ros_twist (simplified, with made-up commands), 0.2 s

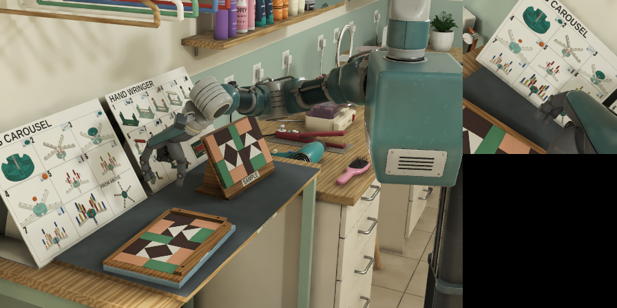R 540 -103 1051, 2 0 -100, 95 -30 2, 60, tips 15 9 124, 24 84 125, 6 84 125, -10 40 66, -21 39 60. Base. Camera 245 1249 1609, 10 -93 -34, -99 -11 1

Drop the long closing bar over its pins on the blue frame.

finished: true
